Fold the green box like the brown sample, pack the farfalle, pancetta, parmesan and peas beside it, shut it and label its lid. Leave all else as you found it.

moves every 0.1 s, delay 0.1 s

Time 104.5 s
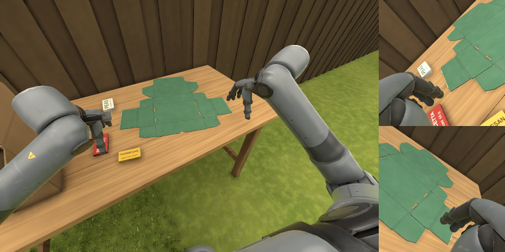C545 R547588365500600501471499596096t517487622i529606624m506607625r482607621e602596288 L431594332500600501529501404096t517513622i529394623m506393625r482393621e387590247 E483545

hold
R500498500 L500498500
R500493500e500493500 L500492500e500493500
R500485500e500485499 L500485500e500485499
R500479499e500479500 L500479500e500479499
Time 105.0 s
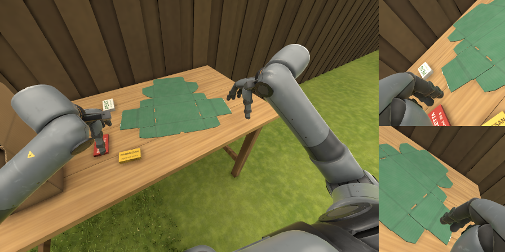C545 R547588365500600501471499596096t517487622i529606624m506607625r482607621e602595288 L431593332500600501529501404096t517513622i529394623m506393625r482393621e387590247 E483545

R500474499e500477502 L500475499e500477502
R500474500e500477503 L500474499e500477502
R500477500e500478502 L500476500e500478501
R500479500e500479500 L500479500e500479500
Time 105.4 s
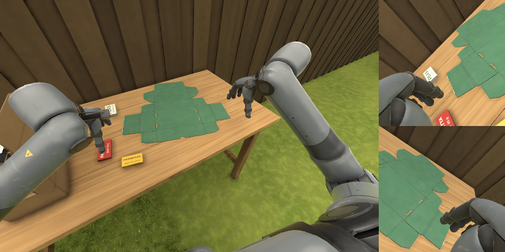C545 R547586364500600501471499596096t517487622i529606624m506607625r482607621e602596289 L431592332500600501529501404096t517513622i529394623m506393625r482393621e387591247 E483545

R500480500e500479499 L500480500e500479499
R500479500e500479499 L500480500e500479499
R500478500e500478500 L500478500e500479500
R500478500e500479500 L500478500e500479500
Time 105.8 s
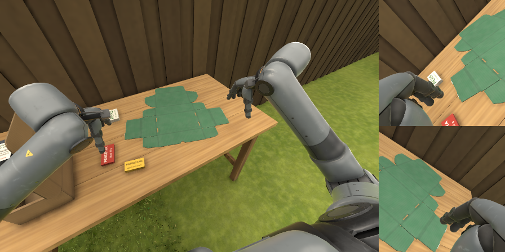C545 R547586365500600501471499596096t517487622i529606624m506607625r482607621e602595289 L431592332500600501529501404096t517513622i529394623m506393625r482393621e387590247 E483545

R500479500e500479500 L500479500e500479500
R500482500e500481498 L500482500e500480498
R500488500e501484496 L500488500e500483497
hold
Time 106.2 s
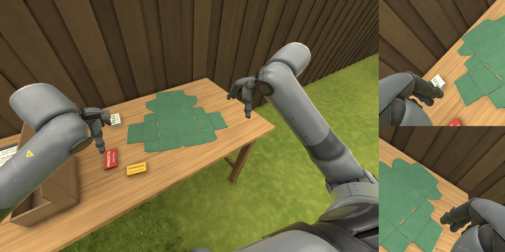C545 R547588365500600501471499596096t517487622i529606623m506607625r482607621e602595288 L431593332500600501529501404096t517513622i529394623m506393625r482393621e387590247 E483545

hold
R500500500
hold
hold
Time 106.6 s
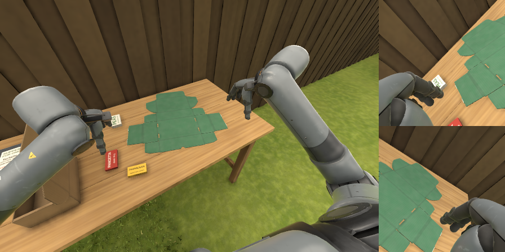C545 R547588365500600501471499596096t517487622i529606623m506607625r482607621e602596287 L431594332500600501529501404096t517513622i529394623m506393625r482393621e387590246 E483545

L500499499 B499500499
B493500491
B483500478
L502498498 B472501462
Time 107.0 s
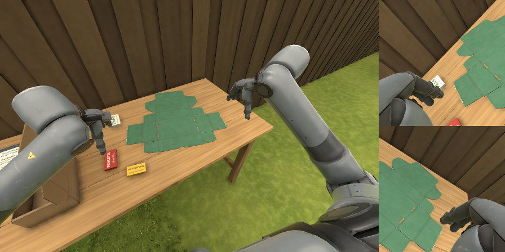C545 R548588364500600500471500596096t517487622i529606623m506607625r482607621e603595286 L431594331500600500529500404096t517513622i529394623m506393625r482393621e388590245 E483545

R504498495 B462502448
L504497497 B453503438
B447503432
R500498498 B444504429
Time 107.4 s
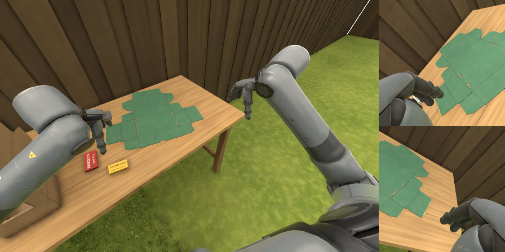C545 R548588364500600501471499596096t517487622i529606623m506607625r482607621e599596293 L431594332500600501529501404096t517513622i529394623m506393625r482393621e385590246 E483545

B443504427
B444504429
B448503436
B455503443
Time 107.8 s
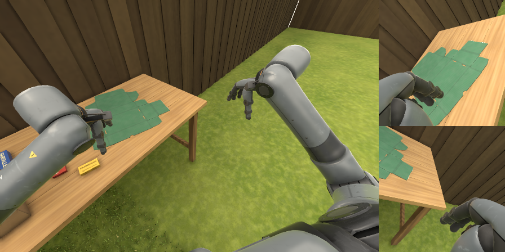C545 R548588365500600501471499596096t517487622i529606623m506607625r482607621e599596292 L431593332499600501529501404096t517513622i529394623m506393625r482393621e385590247 E483545

B463502453
R497501502 B473501466
R497501503 B483501482
L497502502 B495501492
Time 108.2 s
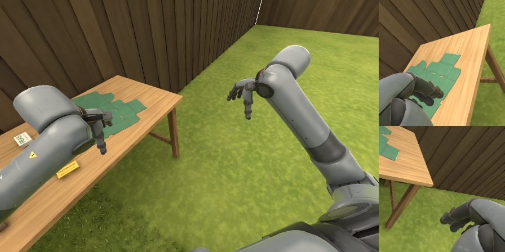C545 R547588365499600501471499596096t517487622i529606623m506607625r482607621e601596289 L431593332499600501529501404096t517513622i529394623m506393625r482393621e386590248 E483545

R497501503 L497502501 B506501493
B515500485
L499501503 B524500472
R502501502 L501500503 B532499461
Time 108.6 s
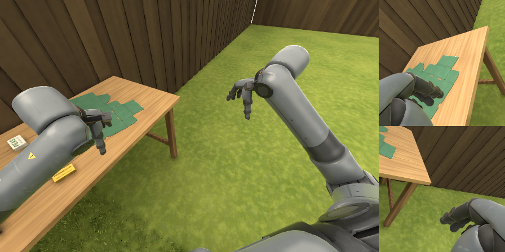C545 R547588365500600501471499596096t517487622i529606623m506607625r482607621e602596288 L431594332500600501529501404096t517513622i529394623m506393625r482393621e387590244 E483545

L502500503 B540499453
B548498446
R500501501 B554497440
L500501502 B559496434
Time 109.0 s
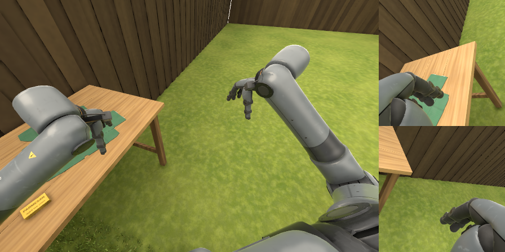C545 R548588364500600501471499596096t517487622i529606623m506607625r482607621e602596287 L431594332500600501529501404096t517513622i529394623m506393625r482393621e388590241 E483545

R501501501 B564496430
B567495428
R502501501 B569495426
L501500501 B570494425
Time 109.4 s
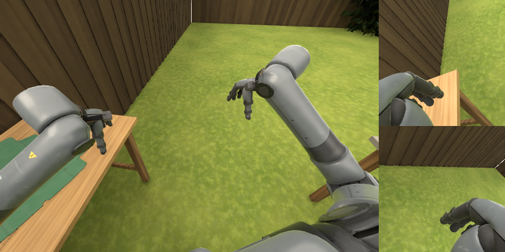C545 R548588364500600501471499596096t517487622i529606623m506607625r482607621e603596287 L431594332500600501529501404096t517513622i529394623m506393625r482393621e387590247 E483545

B570494427
B568495429
B565495435
B561496438
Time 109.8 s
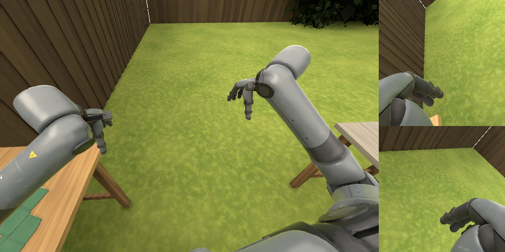C545 R548588364500600501471499596096t517487622i529606623m506607625r482607621e603596287 L431594332500600500529501404096t517513622i529394623m506393625r482393621e387590247 E483545

B556496442
R500499499 B550497450
B544497457
L500499497 B536498465
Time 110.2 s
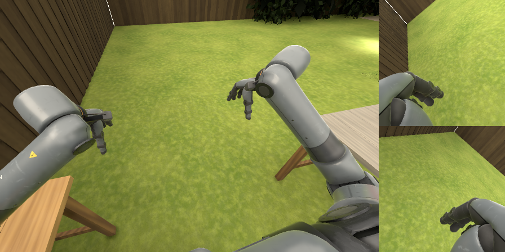C545 R548588364500600501471499596096t517487622i529606623m506607625r482607621e602595286 L431594332500600500529501404096t517513622i529394623m506393625r482393621e387590243 E483545

B527498474
B518499483
R499498497 L499498497 B509499492
B503499499
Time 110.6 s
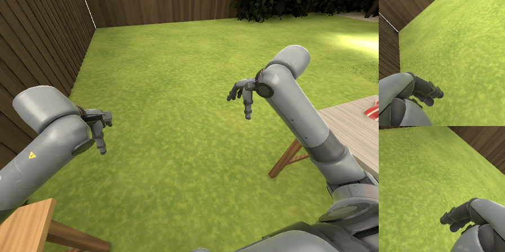C545 R547588364500600501471499596096t517487622i529606623m506607625r482607621e602595287 L431594332500600500529500404096t517513622i529394623m506393625r482393621e387590246 E483545

B501499505
B502499512
L500500500 B505499520
B507499527
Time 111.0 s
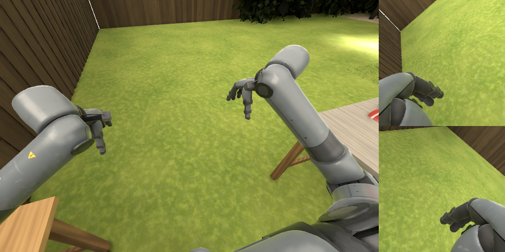C545 R547588365500600501471499596096t517487622i529606623m506607625r482607621e603596287 L431593332499600501529501404096t517513622i529394623m506393625r482393621e387590248 E483545

R498501502 B508499535
B509499542
R499499499 L499500499 B511499548
R499499499 L499500499 B513499554
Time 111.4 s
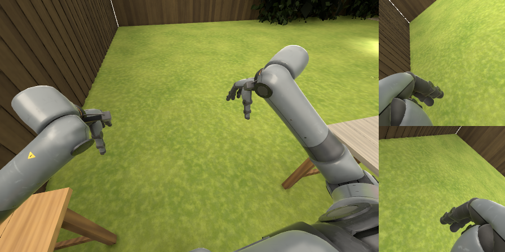C545 R547588365500600501471499596096t517487622i529606623m506607625r482607621e602595288 L431594332500600501529501404096t517513622i529394623m506393625r482393621e387590247 E483545

B514500561
B516500568
B517500574
L498500499 B517500578
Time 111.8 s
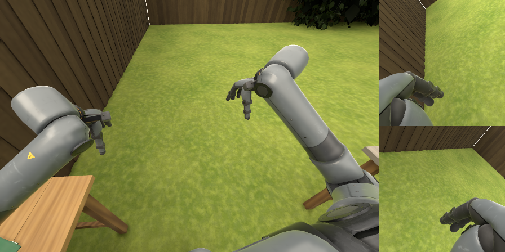C545 R547588365500600501471499596096t517487622i529606623m506607625r482607621e602595288 L431594332500600501529501404096t517513622i529394623m506393625r482393621e387590246 E483545

R499500500 B518501583
B520501586
B520501589
B521501592
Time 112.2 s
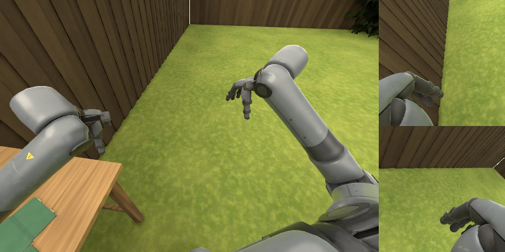C545 R547588365500600501471499596096t517487622i529606623m506607625r482607621e604595284 L430594331500600501529501404096t517513622i529394623m506393625r482393621e388590248 E483545

B521502594
R499499499 B522502595
B522502596
B522502594
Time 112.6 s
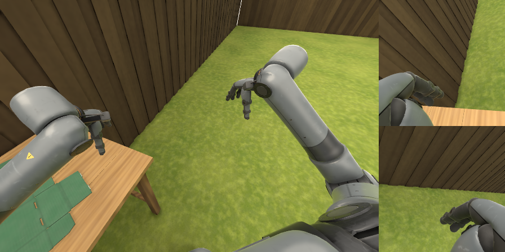C545 R547588365500600501471499596096t517487622i529606623m506607625r482607621e602595288 L430594332500600501529501404096t517513622i529394623m506393625r482393621e387590246 E483545

B521502594
B521502593
B521502590
B521502587
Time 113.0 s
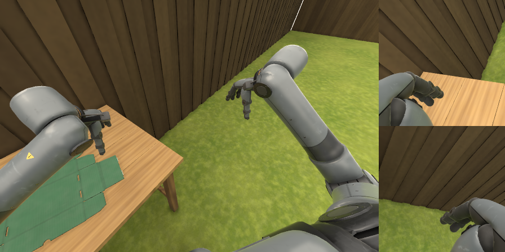C545 R547588365500600501471499596096t517487622i529606623m506607625r482607621e602595288 L430594332500600501529501404096t517513622i529394623m506393625r482393621e387590246 E483545

B520502584
B519502580
B518502576
B517502571
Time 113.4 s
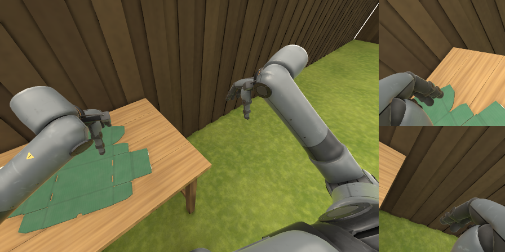C545 R547588365500600501471499596096t517487622i529606623m506607625r482607621e602595288 L431594332500600501529501404096t517513622i529394623m506393625r482393621e387590246 E483545

B516502565
B514502559
R501500499 B513502553
B512502547
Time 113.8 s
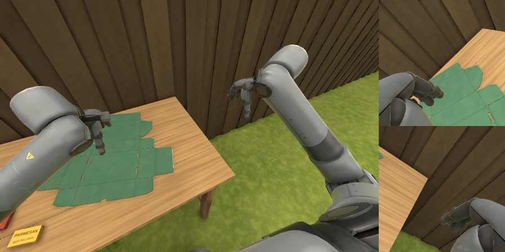C545 R547588365500600501471499596096t517487622i529606623m506607625r482607621e604595285 L431594332500600501529501404096t517513622i529394623m506393625r482393621e388590247 E483545

R501499499 L501499500 B510501539
B508501533
B507501527
R502500499 B506501521
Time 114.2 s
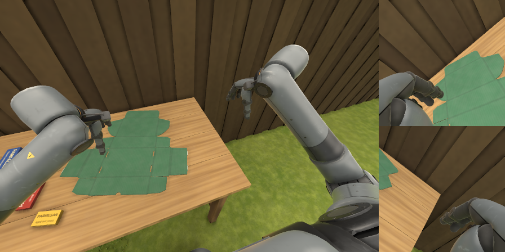C545 R547588365500600501471499596096t517487622i529606623m506607625r482607621e603595287 L431594332500600501529501404096t517513622i529394623m506393625r482393621e387590247 E483545

L501500500 B504501513
R501500499 B502501507
hold
hold
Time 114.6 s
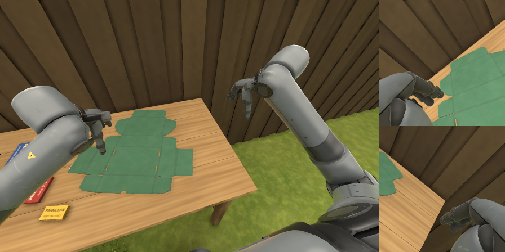C545 R547588365500600501471499596096t517487622i529606623m506607625r482607621e602595288 L431594332500600501529501404096t517513622i529394623m506393625r482393621e387590246 E483545

hold
L500500500
hold
hold
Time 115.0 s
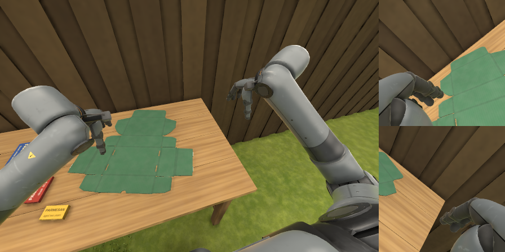C545 R547588364500600501471499596096t517487622i529606623m506607625r482607621e602595287 L431594332500600501529501404096t517513622i529394623m506393625r482393621e387590246 E483545

hold
B500500500 E508504
E530516
E555529
E567536
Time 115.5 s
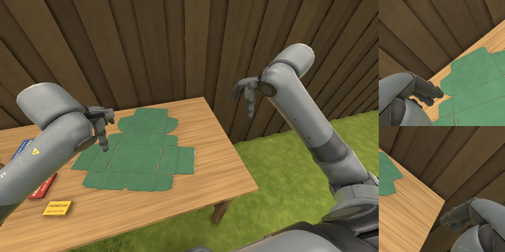C548 R560587360500600501480499598096t517487622i529606623m506607625r482607621e607594278 L441593339500600501520501402096t517513622i529394623m506393625r482393621e389589258 E488548

E558531
hold
hold
hold
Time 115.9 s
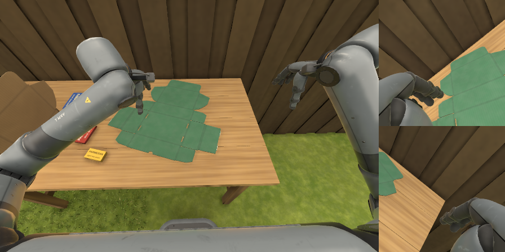C554 R584585347500600501499499600096t517487622i529606623m506607625r482607621e614593258 L463591349500600501501501400096t517513622i529394623m506393625r482393621e396588280 E499554

hold
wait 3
L500501501
L499504505499502501500
L496511512498504502500
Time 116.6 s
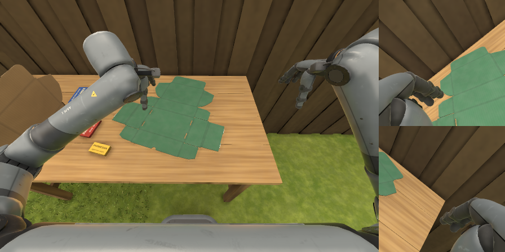C554 R585585346500600501501499600096t517487622i529606623m506607625r482607621e615593257 L464591350500600501499501400096t517513622i529394623m506393625r482393621e397587282 E500554

L492519521497507502500
L488526529496510503500
L482533535495512503500
L476538539496513503500
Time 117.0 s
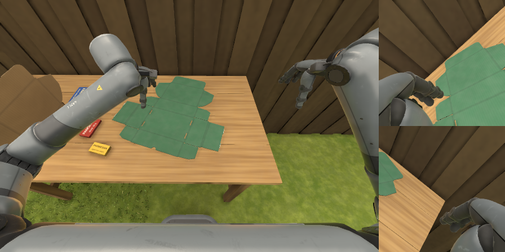C554 R585585346500600501501499600096t517487622i529606623m506607625r482607621e614593257 L459602362494600494485493401096t517513622i529394623m506393625r482393621e397587282 E500554

L469542541498513503500
L462544541500513504500
L456545539501512504500
L452543535503511504500
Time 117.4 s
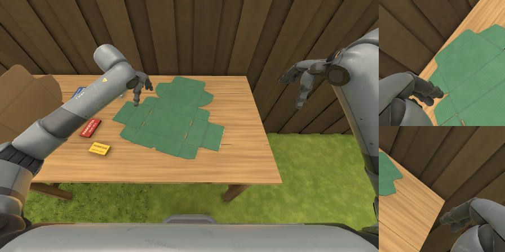C554 R585585346500600501501499600096t517487622i529606623m506607625r482607621e614593257 L446618378488599493469490406096t517513622i529394623m506393625r482393621e397586283 E500554

L450539530504509504500
L451534524504507504500e498497500
L456527517505506505500
L464520512505504505500
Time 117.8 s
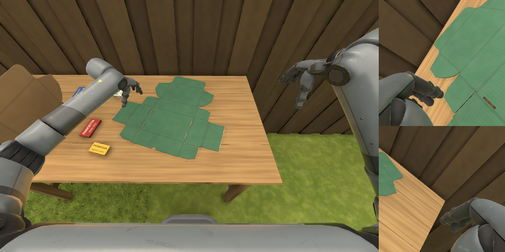C554 R585585346500600501501499600096t517487622i529606623m506607625r482607621e615593257 L423635391481598500457492410096t517513622i529394623m506393625r482393621e397585283 E500554

L475513507503502503500
L488506504
L496501501
hold
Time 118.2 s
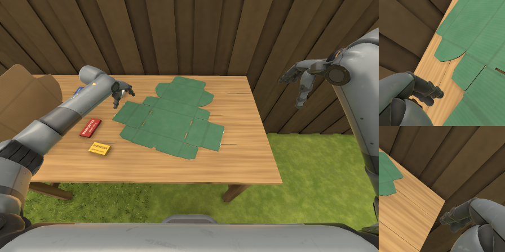C554 R585585346500600501501499600096t517487622i529606623m506607625r482607621e615592257 L416639393479598503455493411096t517513622i529394623m506393625r482393621e397585283 E500554

hold
hold
R500501500
R499508503499502501500
R497521508497504501500e490511504
